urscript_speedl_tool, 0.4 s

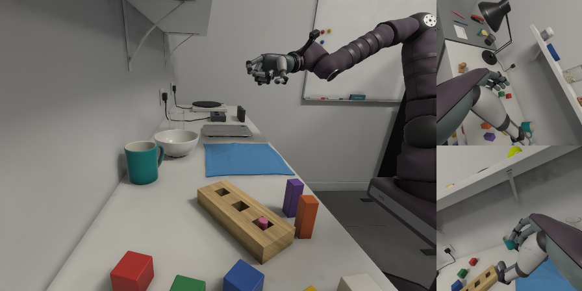R 131 31 631, -36 46 -81, -93 -20 31, 30, tips 16 9 132, 16 73 126, 6 35 79, -9 32 69, -22 32 62. L 277 -87 228, -85 21 48, 38 -38 84, 114, tips 15 24 137, 21 -109 141, 4 -109 141, -13 -110 136, -28 -111 118. Camera 298, 1 35 94, 100 -3 0

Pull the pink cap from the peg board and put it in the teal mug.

speedl(in_tool([0.027, -0.011, 0.238, 0.58, -0.24, -0.34]), a=5) # right
rq_move(214) # right
set_thumb([0.000, 0.015, -0.014]) # right
set_index([0.001, -0.013, -0.006]) # right
set_middle([0.001, 0.000, -0.002]) # right
set_ring([0.000, 0.001, -0.005]) # right
set_little([0.000, -0.001, -0.006]) # right
speedl(in_tool([0.000, -0.002, 0.001, 0.00, 0.00, 0.00]), a=5) # left
rq_move(0) # left
set_thumb([0.000, 0.000, 0.000]) # left
set_index([0.000, 0.000, 0.000]) # left
set_middle([0.000, 0.000, 0.000]) # left
set_ring([0.000, 0.000, 0.000]) # left
set_little([0.000, 0.000, 0.000]) # left
